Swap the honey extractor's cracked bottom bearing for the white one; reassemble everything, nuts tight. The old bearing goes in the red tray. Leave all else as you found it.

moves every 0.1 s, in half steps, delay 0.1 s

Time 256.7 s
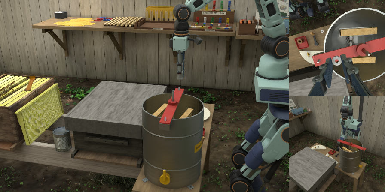C524 R531630606500600501473501404022e607523618

R459500396
R458502398
R458506398
R460514399
R462522399
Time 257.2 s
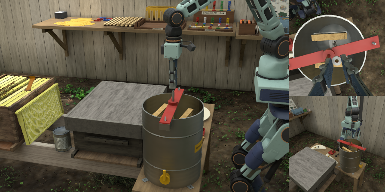C524 R520630578501600501473501404022e595532606

R463528402
R465530410
R470526431
R480520451
R491512478
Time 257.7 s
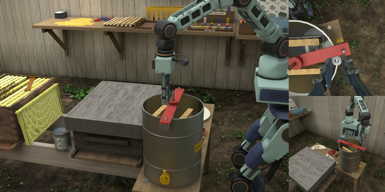C524 R511637555500600501474501404022e585546594

R498504495
hold
hold
R504522497
R505542494
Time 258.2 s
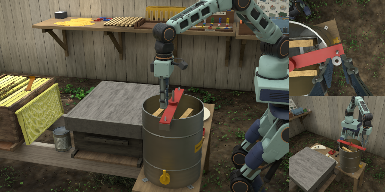C524 R511639553500600500474500404022e585546594

R505548496
R501538498
R502534501
R500528500
R500524500
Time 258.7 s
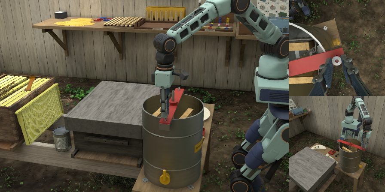C524 R512650552500600500474500404022e583549592

R500522500
R502514501
hold
hold
R500500500500500500511
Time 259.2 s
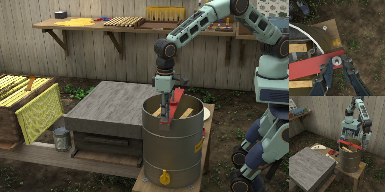C524 R512653552500600500474500404022e582550592

R500498500
R500496500
hold
hold
hold
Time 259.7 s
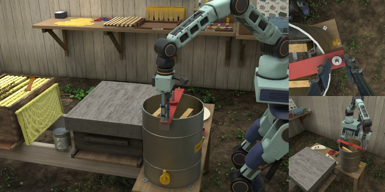C524 R512652552500600500474500404034e582550592

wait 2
R500476500
R500450500
R506424510
R513416523
R529430544
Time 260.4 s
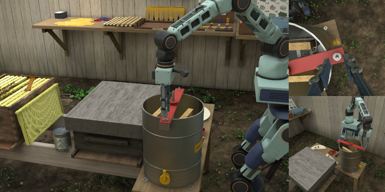C524 R513640554499600500474500404034e587543595

R543452565
R552470578
R555482585
R558488588
R559492586
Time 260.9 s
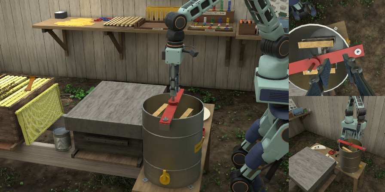C524 R525630573499600499473499404034e602527608

R559496586
R558500588
R558504588
R558508588
R558512588
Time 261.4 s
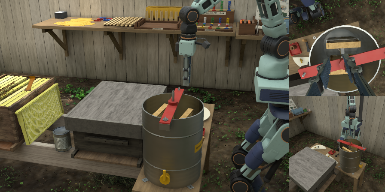C524 R541630597499600499473499404034e617519619

R557516586
R557522586
R556530583
R553546577
R545562566
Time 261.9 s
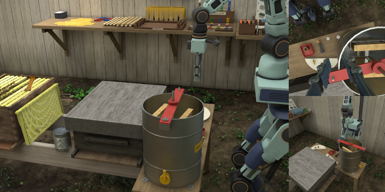C524 R556637621499600499473499404034e627516626

R532580548
R522594532
R511602517e420526490
R504602505
R502604501
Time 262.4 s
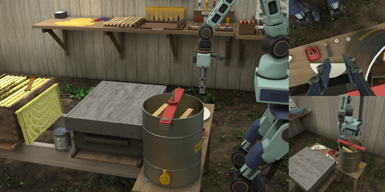C524 R563661631500600500473500404034e610521625

R502604501
R500604500
R501604498
R501602498
R501602498
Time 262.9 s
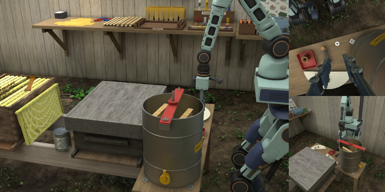C524 R563690631500600500474500404034e583538627

R501602498
R501604498
R501600498
R500592500
R500572500
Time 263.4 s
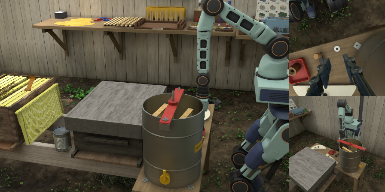C524 R563719630500600500474501404034e565564632

R501550498
R500524500
hold
hold
hold
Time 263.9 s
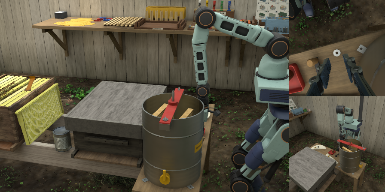C524 R563728630500600500474500404034e562571633

R500524500498500499500
R500550500
R500568500
R501568498
R500556500
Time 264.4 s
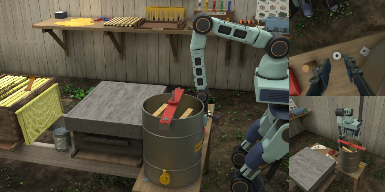C524 R563739631501600500474500403034e557584634

R500536500
R500516500
R500504500
hold
hold
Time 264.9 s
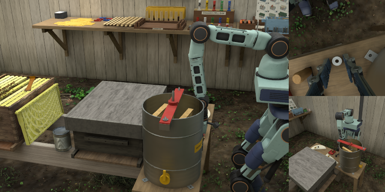C524 R563745631500600500474500403034e557588634

R500504500500500500490
R500504500500500500490
R500504500498500499490
R500504500498500499476
hold
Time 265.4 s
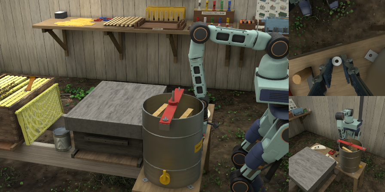C524 R563745631500600500474500404023e557588635

hold
hold
hold
hold
hold
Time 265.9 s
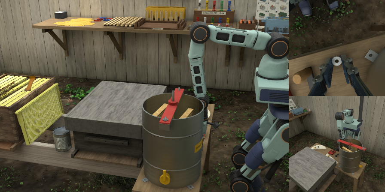C524 R563745631500600500474500404022e557588635

R501478498
R499450497
R497420501
R499402502
R499394502
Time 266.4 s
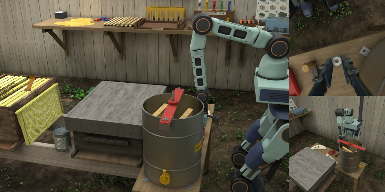C524 R562730631500600499474499404022e561572634

R500392500
R500390500
R499392502
R499390502
R499390502
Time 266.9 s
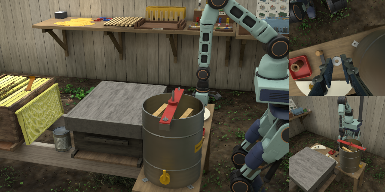C524 R562700631500600499473499404022e578544630

R499392502
R500392500
R500392500503498499500
R499394502
R497392501
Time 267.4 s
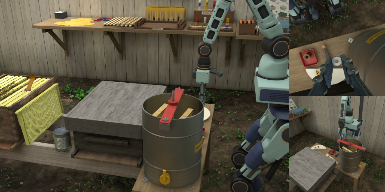C524 R563670631500600500474500403022e604524625

R495392502
R483392503
R468400501
R442418504
R418438507
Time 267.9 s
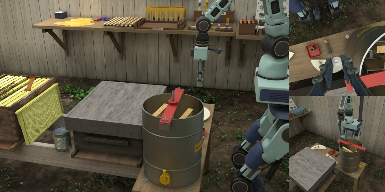C524 R554641631500600500474500403022e622517626

R402466508
R400486507
R421496505
R445498503
R472500501
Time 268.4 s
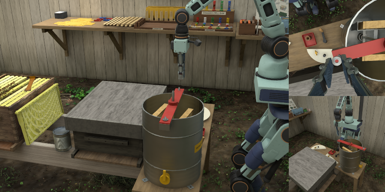C524 R534638632501600500474500403022e607522625

R491500500499500502500
R500500500
hold
R500504500
R504522497
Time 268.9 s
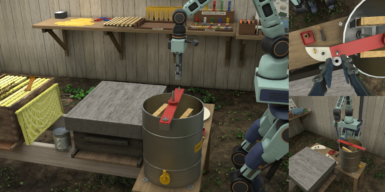C524 R533638633500600500474500403022e607523625

R505540494
R505544496
R504540497
R502532501
R500528500
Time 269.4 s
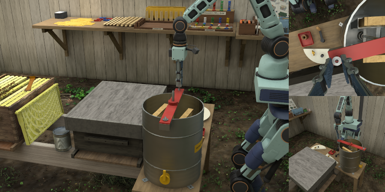C524 R534649632500600500474500403022e602525625

R500524500
R500522500
R500514500
hold
hold
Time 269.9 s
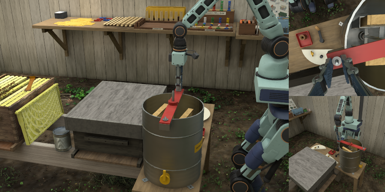C524 R534653632500600500474500403022e599526625

R500500500500500500511
R500498500
hold
hold
hold
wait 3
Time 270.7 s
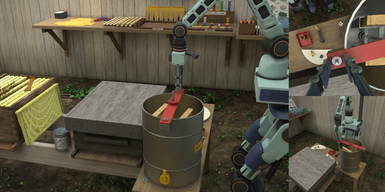C524 R534653632500600500474500403034e599526625

R500474500
R501448503
R505430516
R509430536
R516452565
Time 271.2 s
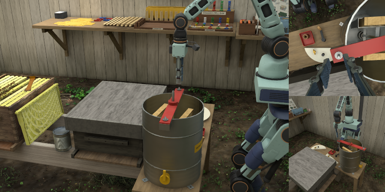C524 R535639635500600500474500403034e607522626

R525486587
R530512599
R530526599e491504522
R529538596
R528546595
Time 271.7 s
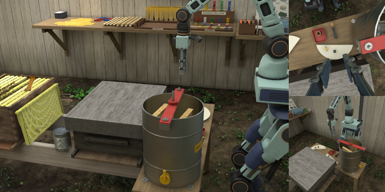C524 R543644663500600499474499403034e607522633

R527554592
R528560586
R527566583
R524566584502500501497
R524566584
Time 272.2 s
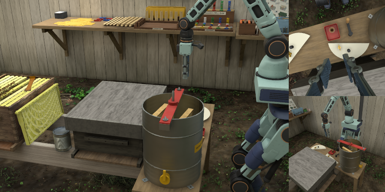C524 R549661687500600500474500403031e598529646

R525566583
R525566583
R525566583
R525566583
R525564583
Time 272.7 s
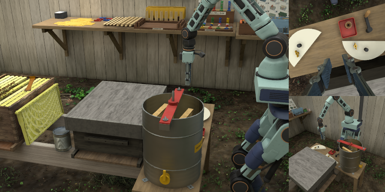C524 R555677708501600500474500403031e591541664

R525564583
R523566582
R525566583
R525566583
R525566583501502503500e504572563
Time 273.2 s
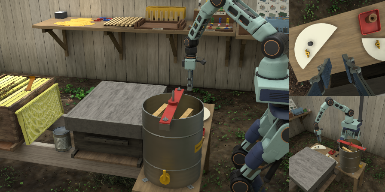C524 R562695731501600500474500403031e590558683

R525566583501502503497
R526566585
R525566583
R523566582
R522560574
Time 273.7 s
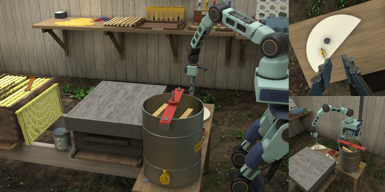C524 R569715756500600499474499404028e594581698

R519548559
R510532541
R503514520
R502504505
hold
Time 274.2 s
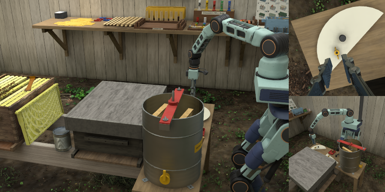C524 R571721763500600500474500403028e597593703

hold
R499500502
hold
R500512500
R498534499
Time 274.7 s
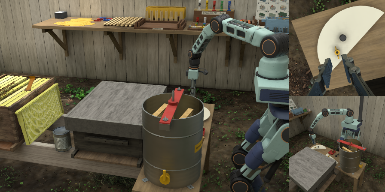C524 R571721763500600500474500403028e597594703

R497556501
R499568502
R500562500500500500500
R500544500
R500526500
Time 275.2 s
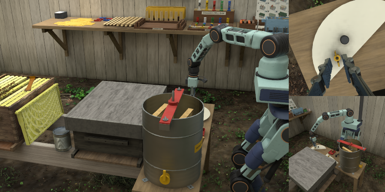C524 R571737763500600500474500403028e597608704

hold
hold
hold
hold
R500500500500500500472
hold
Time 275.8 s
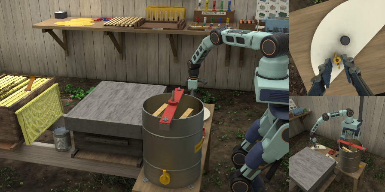C524 R571738763500600500474500403028e598609704

hold
hold
hold
hold
hold
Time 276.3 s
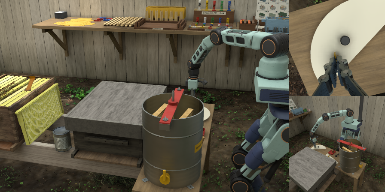C524 R571738763500600500474500403003e598609704

hold
hold
hold
R500474500
R497446496500498500500
R493418483500494500500
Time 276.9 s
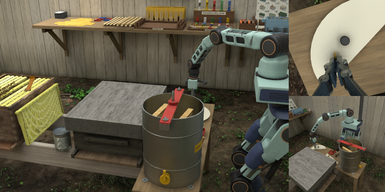C524 R571734763500600500474500403003e597603704

R490410463498490499500
R484410444498482499500
R480420429498476499500
R476426420498468499500
R476430416498460499500
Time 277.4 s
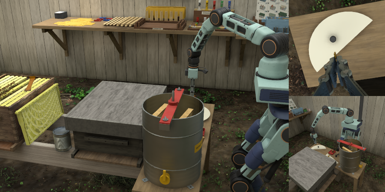C524 R567712750499600501489501401003e594574696

R476432416498452499500e492420451
R477432418498446499500
R477432418498440499500
R477432418498436499500
R476432416498434499500
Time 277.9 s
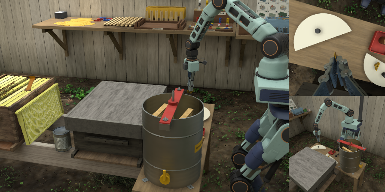C524 R561693727500600501538501408003e595553682

R476432416498434499500
R475432417498436499500
R476432416498436499500
R477432418498436499500
R477432418498436499500
